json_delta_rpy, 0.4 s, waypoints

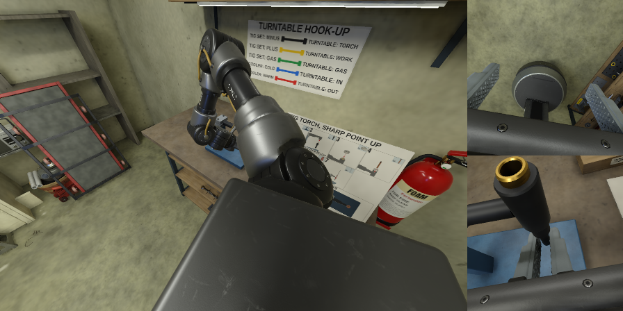R 302 -660 949, -16 -78 -61, -98 20 0, 13. L 626 89 1104, 0 0 -100, 0 -100 0, 110. Base. Head -66 43. Camera 83 -72 1444, 30 -67 -68, -91 -41 0

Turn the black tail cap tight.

{"right": {"position": {"x": -5.7, "y": 1.1, "z": -2.0}, "rotation": {"roll": 0.1, "pitch": 0.0, "yaw": 0.4}, "grip": 0.11}, "left": {"position": {"x": 1.2, "y": -3.0, "z": -1.2}, "rotation": {"roll": 0.2, "pitch": 0.1, "yaw": 0.0}}, "base": {"forward": 0.2, "left": 0.0, "turn_left": 0.0}, "head": {"pan": 0.1, "tilt": 0.0}}
